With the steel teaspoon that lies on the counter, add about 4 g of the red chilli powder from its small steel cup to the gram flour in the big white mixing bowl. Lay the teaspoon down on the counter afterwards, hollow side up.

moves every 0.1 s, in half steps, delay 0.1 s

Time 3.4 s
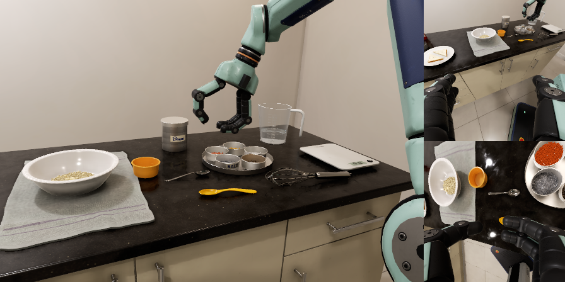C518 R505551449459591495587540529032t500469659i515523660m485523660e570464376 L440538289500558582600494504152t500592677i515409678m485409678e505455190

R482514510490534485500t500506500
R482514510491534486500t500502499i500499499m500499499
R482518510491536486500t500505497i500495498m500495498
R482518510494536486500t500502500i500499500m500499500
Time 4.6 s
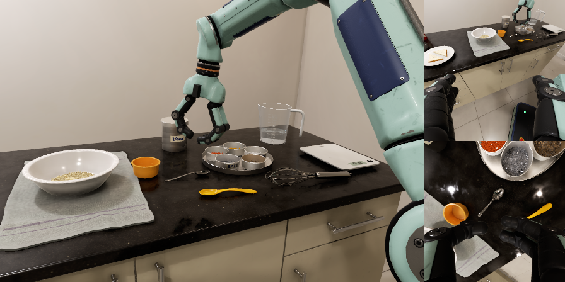C518 R494563457487599500586511451021t500477658i515521660m485521660e551472386 L440538289500558582600494505152t500592677i515409678m485409678e505455190

R481530512501536487500
R481532512501536487500
R482532510502536489500
R483534512504536487500
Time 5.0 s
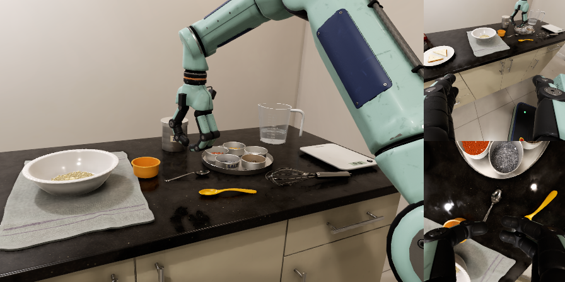C518 R490570459497600502571504429021t500477658i515521660m485521660e543478389 L440538289500558581600494505152t500592677i515409678m485409678e505455190

R482534510504534487500
R482534510504532490500
R486530509505528491500
R489524506504522493500
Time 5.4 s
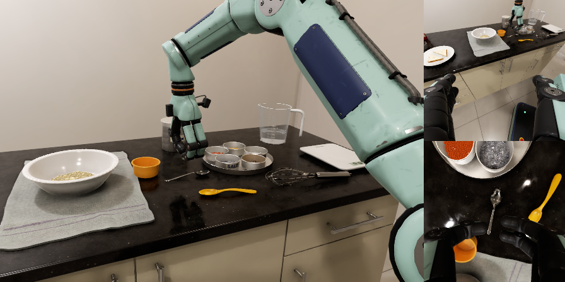C518 R486577462506600503551500414021t500477658i515521660m485521660e533484391 L440538289500558581600494505152t500592677i515409678m485409678e505455190

R494514503501512496500
R499506501501504499500
hold
hold
